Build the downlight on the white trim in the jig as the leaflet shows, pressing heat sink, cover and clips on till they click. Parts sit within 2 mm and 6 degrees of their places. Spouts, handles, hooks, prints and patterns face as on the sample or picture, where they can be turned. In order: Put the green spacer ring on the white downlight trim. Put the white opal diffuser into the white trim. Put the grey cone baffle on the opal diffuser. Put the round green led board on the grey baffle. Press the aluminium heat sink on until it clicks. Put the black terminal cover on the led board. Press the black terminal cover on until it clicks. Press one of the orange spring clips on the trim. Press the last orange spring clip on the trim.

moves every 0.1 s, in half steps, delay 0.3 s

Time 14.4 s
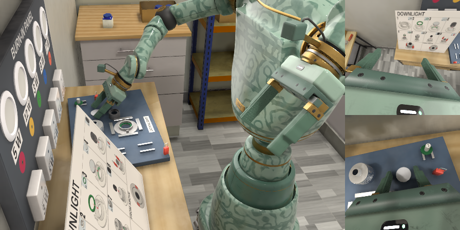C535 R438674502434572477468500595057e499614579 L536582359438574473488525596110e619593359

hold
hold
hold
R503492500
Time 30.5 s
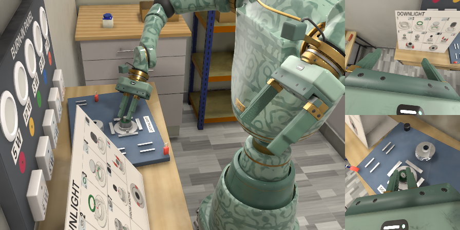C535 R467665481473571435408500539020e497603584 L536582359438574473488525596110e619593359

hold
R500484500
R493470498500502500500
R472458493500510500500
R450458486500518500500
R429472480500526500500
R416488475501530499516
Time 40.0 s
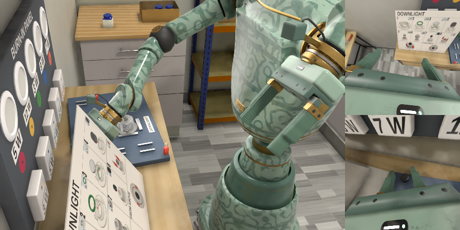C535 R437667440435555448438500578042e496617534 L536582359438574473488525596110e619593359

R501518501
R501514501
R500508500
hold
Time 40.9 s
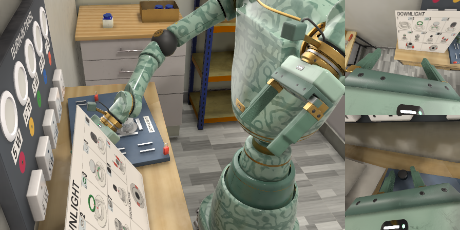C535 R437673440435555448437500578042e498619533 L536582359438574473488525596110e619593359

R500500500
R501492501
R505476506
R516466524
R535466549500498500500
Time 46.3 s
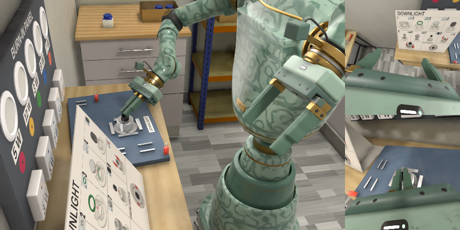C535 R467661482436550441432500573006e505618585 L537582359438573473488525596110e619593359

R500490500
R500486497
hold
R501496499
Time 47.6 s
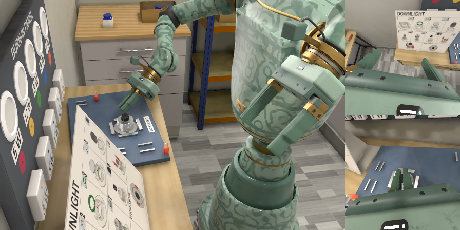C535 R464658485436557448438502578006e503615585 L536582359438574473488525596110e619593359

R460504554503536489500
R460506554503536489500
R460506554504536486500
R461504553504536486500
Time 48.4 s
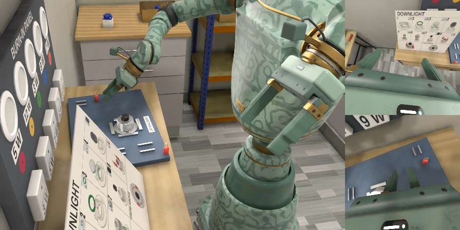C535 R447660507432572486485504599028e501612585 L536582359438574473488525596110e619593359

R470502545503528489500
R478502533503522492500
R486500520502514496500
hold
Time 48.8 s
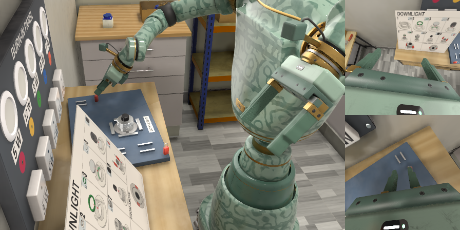C535 R439661518437578504509503600028e500611583 L536582359438574473488525596110e619593359

R500500503
hold
hold
R499504501
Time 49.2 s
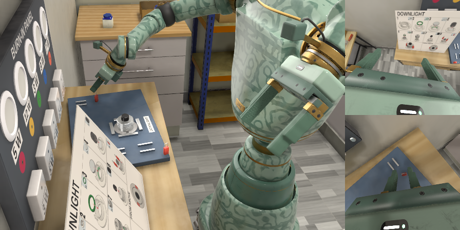C535 R435661523441580512521501598028e499610581 L536582359438574473488525596110e619593359

R499508501501500499500
R500514500
R500518500
R500520500
R500518500
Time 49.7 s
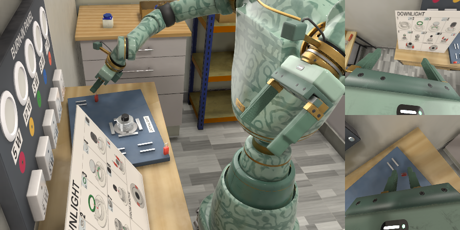C535 R435662523441580512520500598028e499611581 L536582359438574473488525596110e619593359

R500512500
R500506500
hold
hold
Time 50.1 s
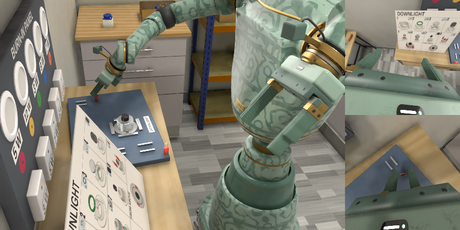C535 R435666523442580513521500598028e499612580 L536582359438574473488525596110e619593359

R503500500500498500480
hold
hold
hold
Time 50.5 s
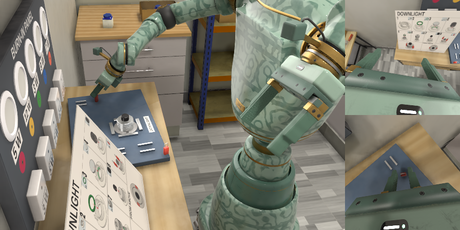C535 R435667523442580512520500598028e499613580 L536582359438574473488525596110e619593359

R500496500
R503482495500504500500
R509464486500510500500
R523462469500522500500
R536468450501534501500
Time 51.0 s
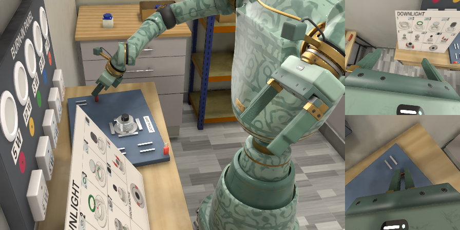C535 R435667523442580512520500598012e499612580 L536582359438574473488525596110e619593359

R542474439501540501500e475506418
R545476436500542500500
R546476438500542500500
R548478436500540500500
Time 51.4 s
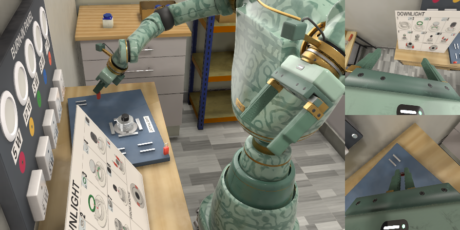C535 R439660517444580520533500594012e497613573 L536582359438574473488525596110e619593359

R545476436500540500500e478460409
R546476435499542499500e474428408
R546474438500542500500e479410407
R548476439499542499500e491414406
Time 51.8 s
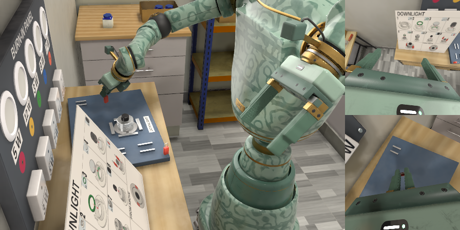C535 R449656504452580536559500581012e493613555 L536582359438574473488525596110e619593359

R549474438499542499500e504428405
R549478435499542499500
R546496440499538499500
R542514444497536500500
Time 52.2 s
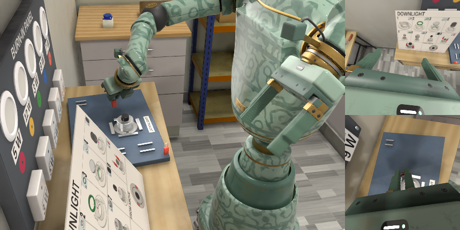C535 R458651491464579549580500560012e489597535 L536582359438574473488525596110e619593359

R531540462499524501500
R520558477500514500500
R508556491500506500500
R503542497
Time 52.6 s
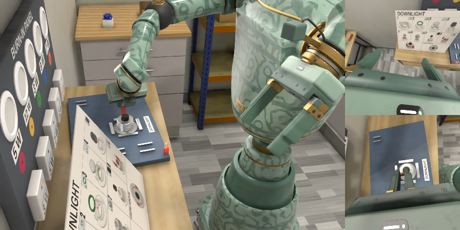C535 R468650478479580557594500535012e494590517 L536582359438574473488525596110e619593359

R501522499
hold
hold
hold
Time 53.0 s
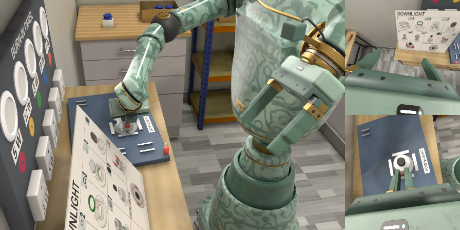C535 R470660475483580558596500528012e499598511 L536582359438574473488525596110e619593359

hold
hold
R500498503
hold
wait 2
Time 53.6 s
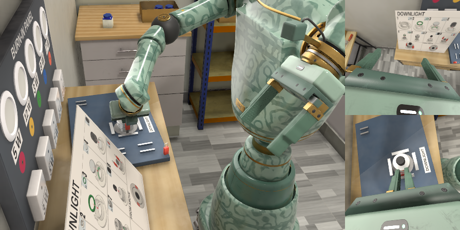C535 R470661475483580558596500529012e499598511 L536582359438574473488525596110e619593359

R500502503
R500506506
R498512507
R500516506
R500516503
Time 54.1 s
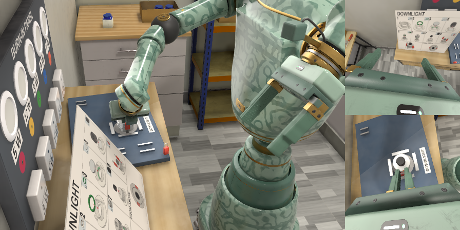C535 R470662476483580558596500529012e499598511 L536582359438574473488525596110e619593359

R501514501
R501510501
R500506500
R500508500
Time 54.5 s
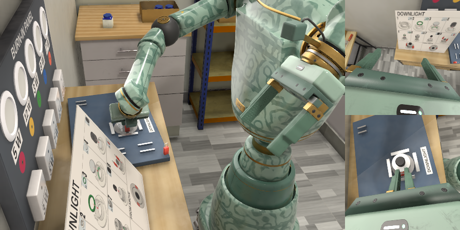C535 R470665476483580558596500529012e499600512 L536582359438574473488525596110e619593359

R501512501
R501520504
R500530506499502499500
R500538506
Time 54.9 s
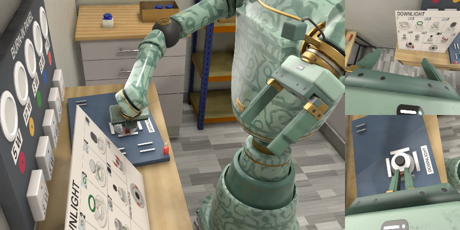C535 R470666476482580558596500529012e500602511 L536582359438574473488525596110e619593359

R500544506
R501548507
R500546508
R493504498499500499500
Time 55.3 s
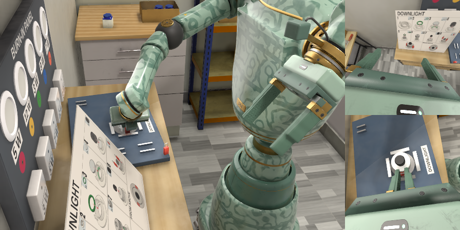C535 R470667476482579559596501528012e501603509 L537582359437573473488525596110e619593359

hold
hold
hold
hold
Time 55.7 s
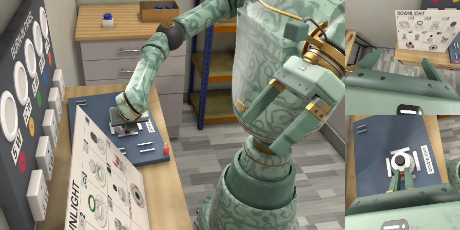C535 R469667476482578560596500528012e502603508 L536583359438574473488525596110e619593359

R497504503
R497502503 L497502500
R500500503
R500498503
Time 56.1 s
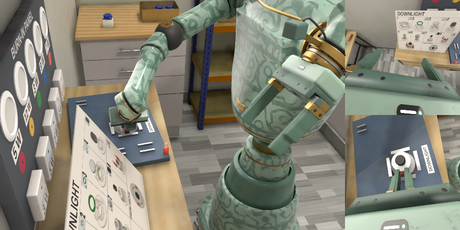C535 R469667476483578560596500528012e501603508 L537582359438573473488525596110e619593359

R500498503501500501510
R500498503501500501509
hold
hold
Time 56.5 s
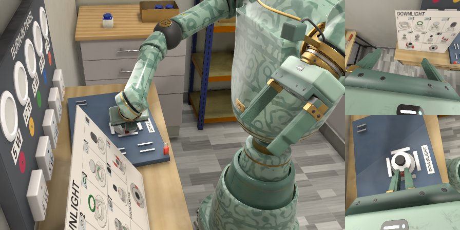C535 R469667476482579559596500528012e501602509 L536582359438574473488525596110e619593359

hold
hold
hold
hold
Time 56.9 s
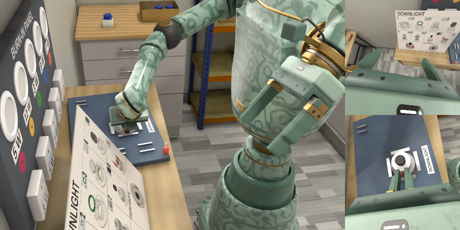C535 R469666476482578559596501528019e501602510 L536582359438574473488525596110e619593359

hold
R500500500
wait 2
R504486499
R510472494497498497500
R530468479490492495500
R552476462482486492500
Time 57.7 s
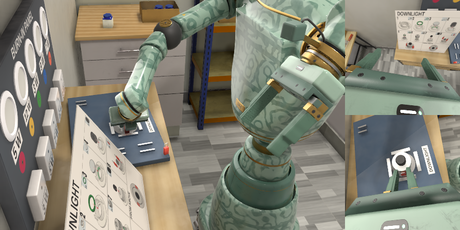C535 R469667476482578560596501528021e501602509 L536582359438574473488525596110e619593359

R568490450477484489500
R577502445475482487508
R578506444474482489500
R578506444474482489500
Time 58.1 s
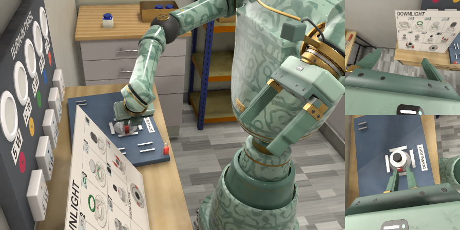C535 R475661472481582553594500534021e498598512 L536582359438574473488525596110e619593359

R572506449477482489500
R563504457479484489500
R546502467485490492500
R528502480490494495500
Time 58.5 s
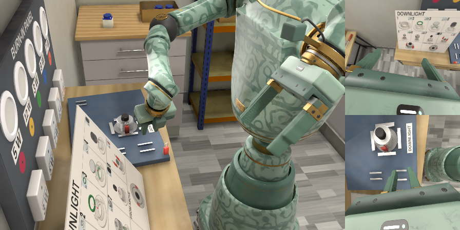C535 R491662461483592535589499546029e498600513 L536582359438574473488525596110e619593359

R513502491
R506500498
hold
hold
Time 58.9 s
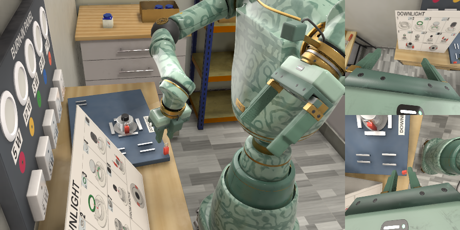C535 R501662454486596523585500553029e499602512 L536582359438574473488525596110e619593359

R500504500
R499508501499502499500
R500514503
R500516503
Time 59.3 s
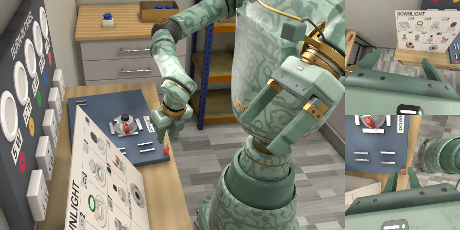C535 R502663453486596523585500553029e499603512 L536582359438574473488525596110e619593359

R500518500e507520502
R500516500
R500512500
R501506501
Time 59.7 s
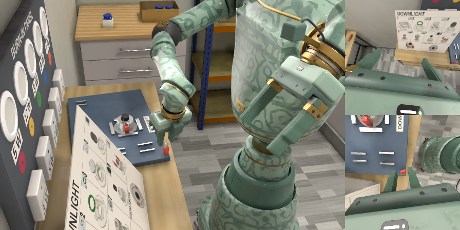C535 R501666453487597522585500553029e499605513 L536582359438574473488525596110e619593359

hold
hold
R500500500
R500500500500500500480
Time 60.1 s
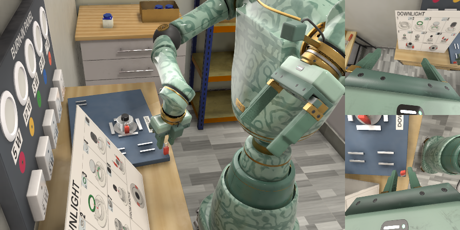C535 R501668453487597522585500553029e501607513 L536582359438574473488525596110e619593359

hold
hold
hold
R499490501
R497474505499502501497
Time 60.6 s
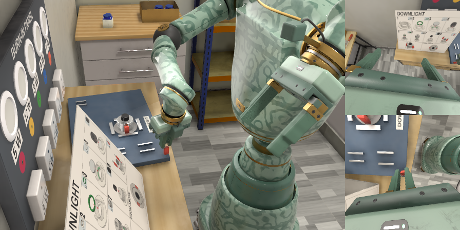C535 R501668453487597522585500553012e501607513 L536582359438574473488525596110e619593359

R482460522499504501497
R460454546500510500504
R445452565501512499500
R439454570501514499500
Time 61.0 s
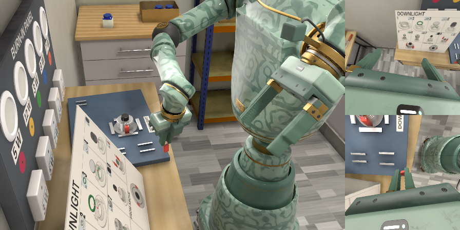C535 R501665454486597522585500552012e500606513 L536582359438574473488525596110e619593359

R436454573500514500500
R438454574500516500500
R436456576501516501500e480472568
R435458577503514500500
